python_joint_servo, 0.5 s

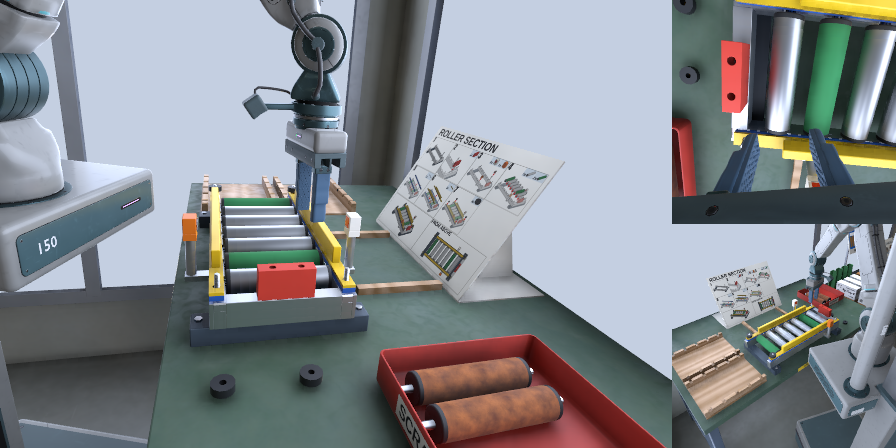R joints -6 26 -1 114 1 40 -29, 514 40 173, 0 0 -100, -55 84 0, 46. Torso joints 572. Base. Camera 601 -544 367, -7 94 -34, 99 11 9
arm.servo_j([-0.102, 0.455, -0.019, 1.991, 0.016, 0.691, -0.507])
arm.gripper.move(0.046)
torso.move(0.572)
base.move(0.000, 0.000, 0.000)

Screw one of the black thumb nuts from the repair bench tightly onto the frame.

arm.servo_j([0.303, 0.617, 0.181, 1.887, -0.164, 0.646, -1.606])
